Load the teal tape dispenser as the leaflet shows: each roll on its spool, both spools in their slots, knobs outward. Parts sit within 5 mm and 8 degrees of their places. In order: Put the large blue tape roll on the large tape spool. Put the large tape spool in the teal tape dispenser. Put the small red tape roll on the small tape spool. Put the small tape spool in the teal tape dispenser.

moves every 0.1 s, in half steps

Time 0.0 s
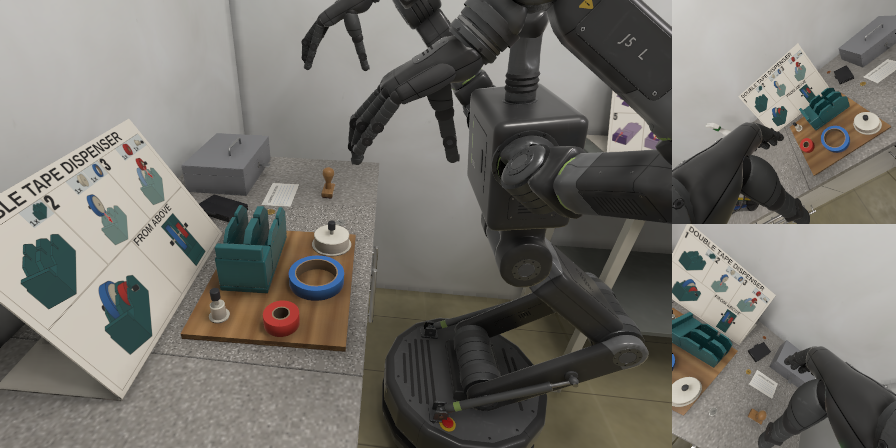C532 R500545467500600500401500510096t515488623i521606624m504606625r487607622l472604602e550520536 L522553370500600500599500490096t515512623i521394624m504394625r487393622l472396602e603548339

R501498503 L501498503
B500502506
B499505520
B499510538
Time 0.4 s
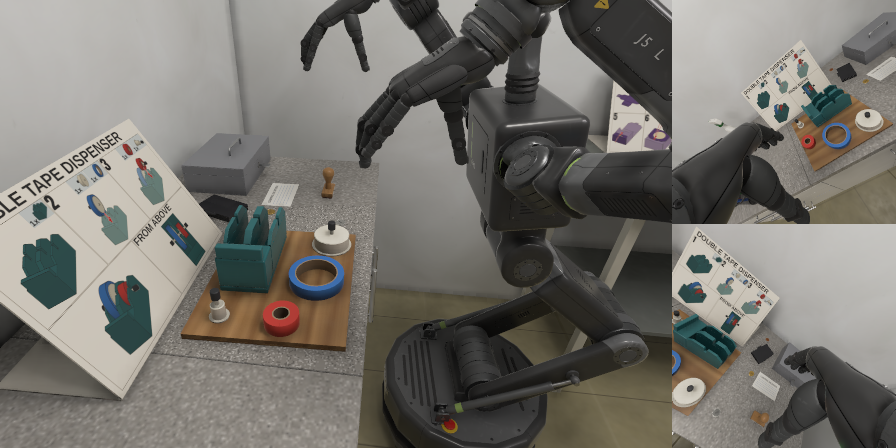C532 R500545462500600500400500507096t515488623i521606624m504606625r487607622l472604602e549520534 L526553366500600500600500493096t515512623i521394624m504394625r487393622l472396602e606549338

B498514553
B498516560
B498515557
B498513548
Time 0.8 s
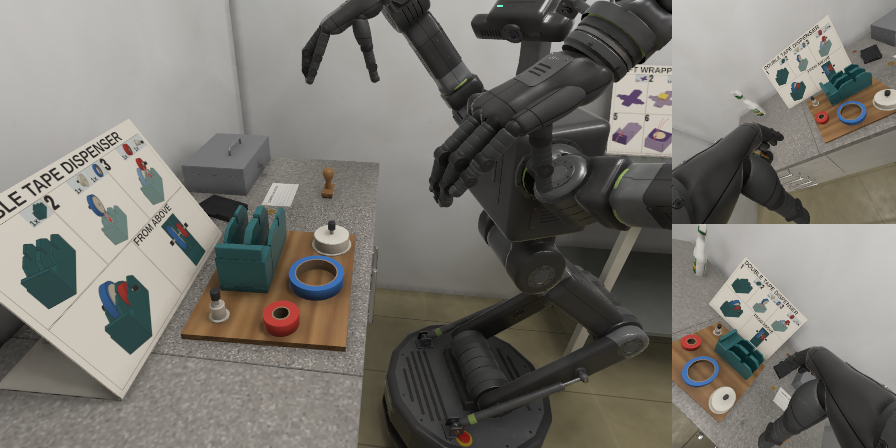C532 R503545436500600501401500490096t515488623i521606624m504606625r487607622l472604602e539520516 L544553346500600501599500510096t515512623i521394624m504394625r487393622l472396602e628549333

B499508531
hold
hold
hold
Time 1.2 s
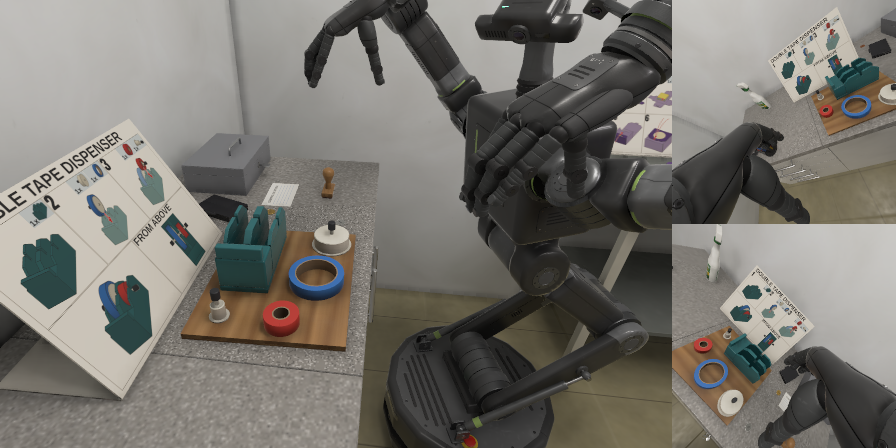C532 R504544432500600500401500486096t515488623i521606624m504606625r487607622l472604602e536520511 L549552344500600500599500514096t515512623i521394624m504394625r487393622l472396602e635548333

hold
hold
hold
hold
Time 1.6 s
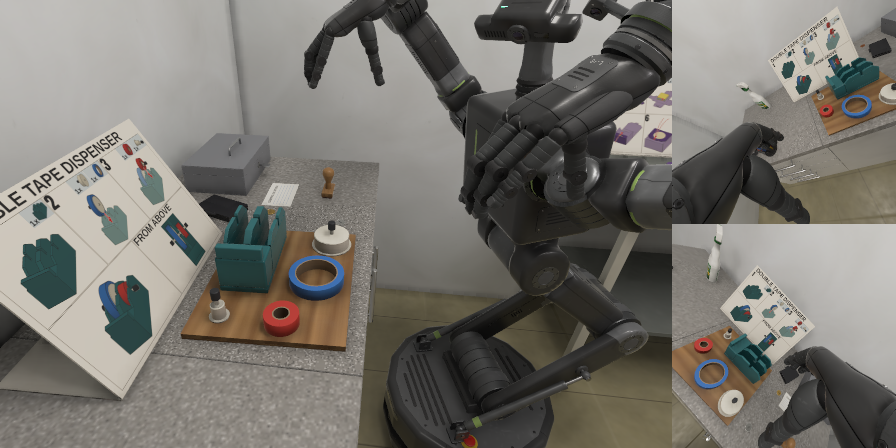C532 R504545431500600500401500486096t515488623i521606624m504606625r487607622l472604602e536520511 L549553343500600500599500514096t515512623i521394624m504394625r487393622l472396602e635549333

hold
hold
hold
hold
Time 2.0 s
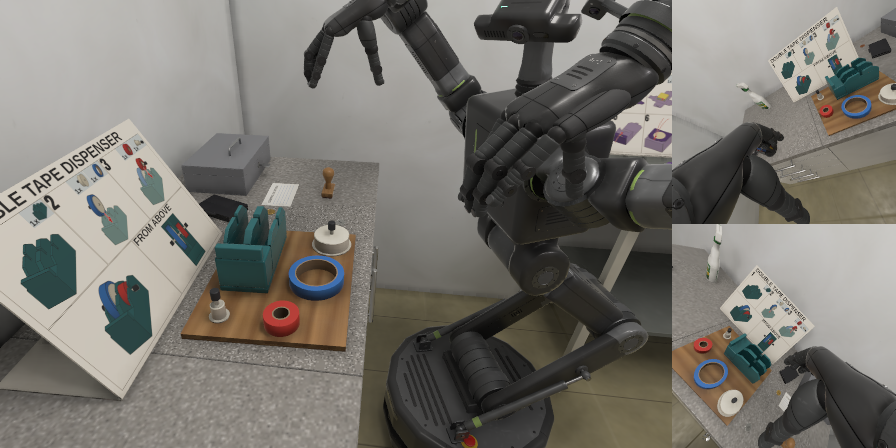C532 R504545432500600500401500486096t515488623i521606624m504606625r487607622l472604602e536520511 L549553343500600500599500514096t515512623i521394624m504394625r487393622l472396602e635549333

Rt500498500i500503499m500501500
Rt500492496i500510495m500506497r500503499l500501499
Rt499484491i500517489m500513492r500510495l499506496
Rt501480487i500520485m500520486r500516490l498513490
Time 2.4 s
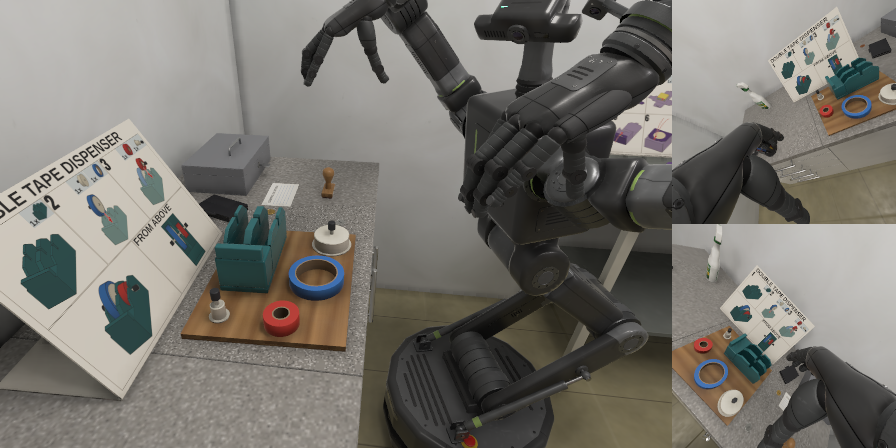C532 R504545432500600500401500486096t514477617i521617618m504615620r487613619l472606601e536520511 L549553343500600500599500514096t515512623i521394624m504394625r487393622l472396602e635549333

Rt500483488i500515488m500514489r500517487l498517486
Rt500490492i500509492m500511491l498515485
Rt500496496i500504496m500506495r500508493l499509490
Rr500505495
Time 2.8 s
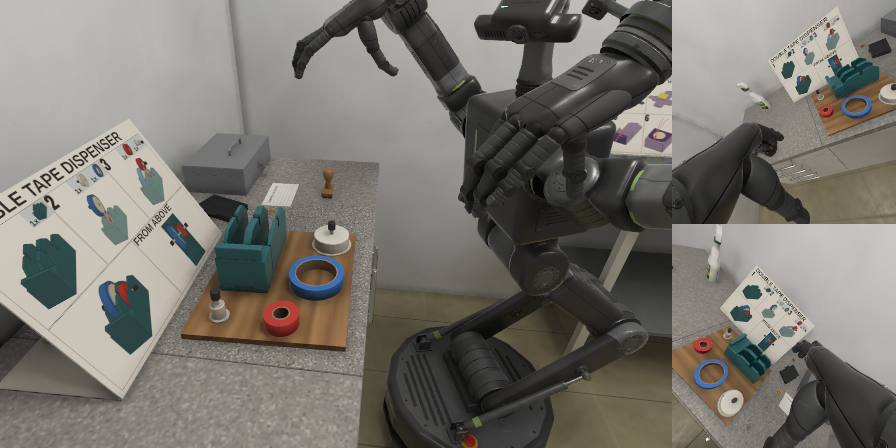C532 R504545432500600500401500486096t515464607i521630607m504630609r487628607l470622587e536520511 L549553343500600500599500514096t515512623i521394624m504394625r487393622l472396602e635549333

Rt500501500i500497502m500499501r500499501l501499501
R499504499499494501500t500506505i500491507m500492506r500493506l502495506
R498512490499486501500t500512509i500488510m500488510r500490509
R499534477497476503500t500508506i500498501m500499500r500496504l501498502
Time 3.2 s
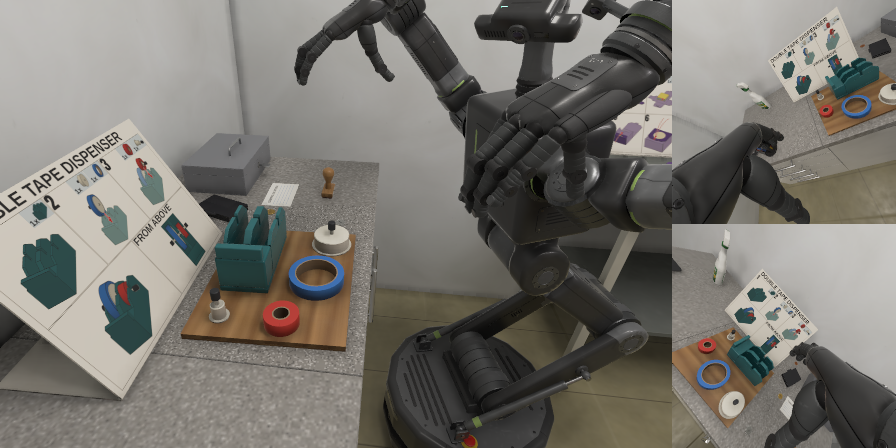C532 R504546430499600500402499480096t515471613i521621615m504621616r487622612l472618591e535521511 L549553343500600500599500514096t515512623i521394624m504394625r487393622l472396602e635549333

R498558463497468503500t500498498i500501499m501500500
R499580453499462504500t500499499i500498502m500497502r500498501l500498502
R499590451500462503500i500497503m500496504
R500598452502462504500t500503502i500495504m500495504
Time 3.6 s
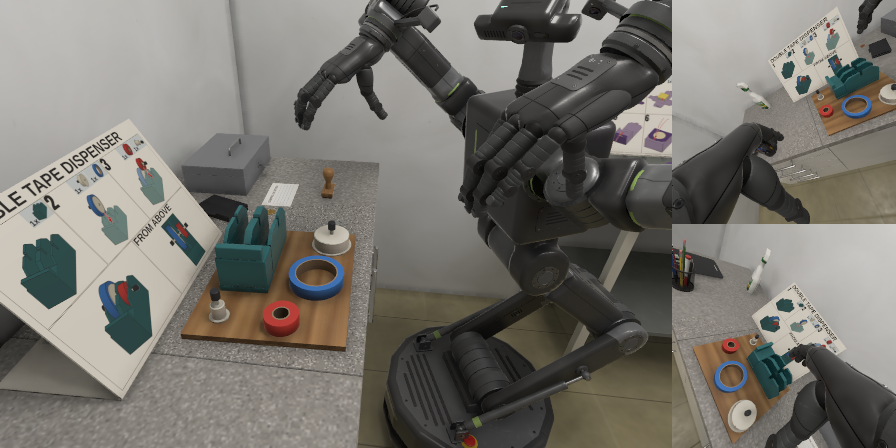C532 R504563420497600499410497456096t515471613i521620616m504620617r487620614l472616593e528529511 L548553343500600500599500514096t515512623i521394624m504394625r487393622l472396602e635549333

R499600453503462505500t500502502m500498501l500499501
R497600455506464505500t500502502
R493600456506464505500e469550472
R490602457506464505500t500503501e471550472
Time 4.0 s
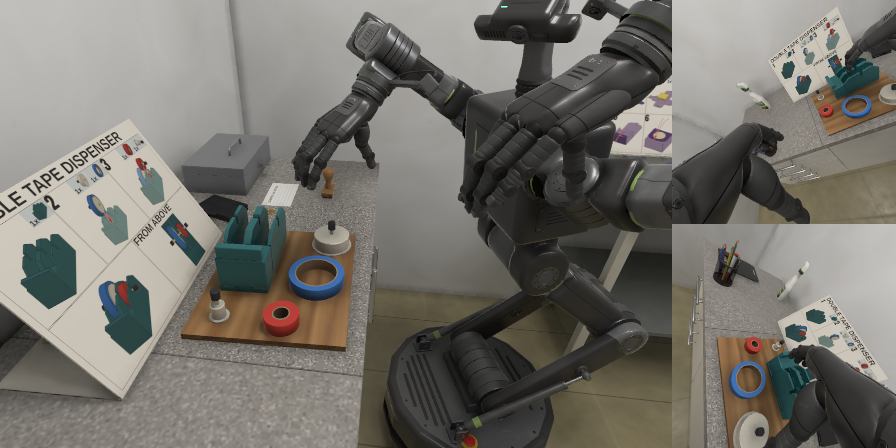C532 R502584411493600502425496434096t515474615i521618617m504618618r487619614l472616594e521539507 L548553343500600500599500514096t515512623i521394624m504394625r487393622l472396602e635549333

R488602460506464505500t500511505i500493503m500496502
R484600461507464507500t500501500i500500499m500500501
R478600462507464507500i500501499m500501500
R472592465507466507500i500504498
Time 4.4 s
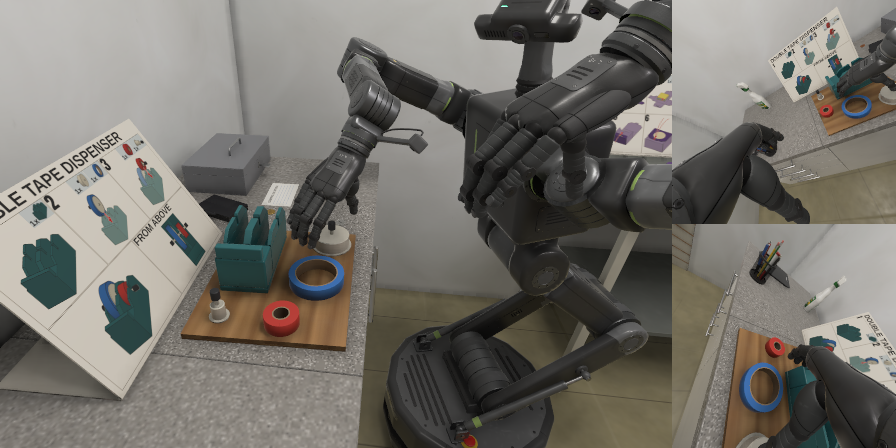C532 R498605402488599506445498416096t515477616i521617617m504618619r487619614l472616594e515551500 L548553343500600500599500514096t515512623i521394624m504394625r487393622l472396602e635548333

R471582469507470507500t500498499
R473564476506478505500
R478544483
R487524491
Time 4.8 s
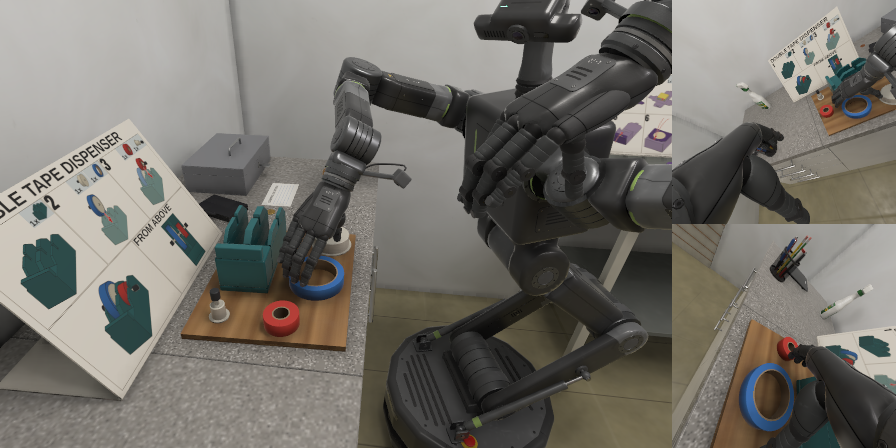C532 R493617397485598508456501410096t515476616i521618617m504619618r487619614l472616594e513560495 L548553343500600500599500514096t515512623i521394624m504394625r487393622l472396602e635548333

R496510499
hold
hold
hold
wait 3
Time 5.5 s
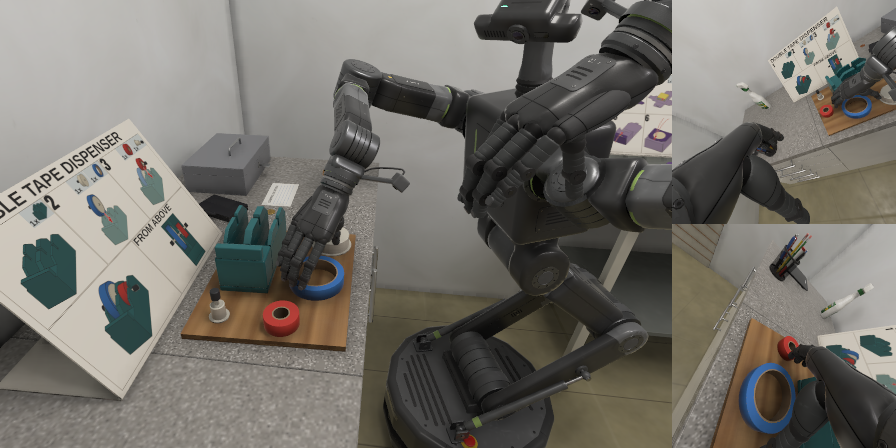C532 R493618397484598508456500410096t515476616i521618617m504619618r487619614l472616594e513561494 L548553343500600500599500514096t515512623i521394624m504394625r487393622l472396602e635548333

R502496504
hold
hold
hold
R500514500500498500500t500502502i500497503m500496503r500496503l500496503
